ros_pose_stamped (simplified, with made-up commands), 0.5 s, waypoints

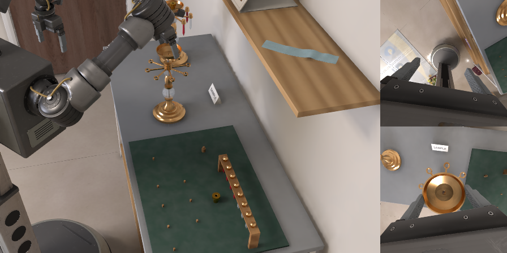R 634 -222 331, 24 -10 -97, -37 -93 0, 96. L 368 122 364, 0 0 -100, 0 -100 0, 110. Base. Camera -570 -1138 1312, 61 41 -68, 57 -82 1
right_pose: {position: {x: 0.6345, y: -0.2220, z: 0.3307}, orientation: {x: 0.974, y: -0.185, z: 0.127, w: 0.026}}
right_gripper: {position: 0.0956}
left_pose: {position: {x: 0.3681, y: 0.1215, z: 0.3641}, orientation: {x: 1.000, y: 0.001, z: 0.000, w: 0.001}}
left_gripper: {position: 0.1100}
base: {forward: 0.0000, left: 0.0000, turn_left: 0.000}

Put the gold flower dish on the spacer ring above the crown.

right_pose: {position: {x: 0.6357, y: -0.2165, z: 0.3295}, orientation: {x: 0.974, y: -0.185, z: 0.127, w: 0.024}}
right_gripper: {position: 0.0858}
left_pose: {position: {x: 0.3678, y: 0.1204, z: 0.3643}, orientation: {x: 1.000, y: 0.001, z: 0.000, w: 0.000}}
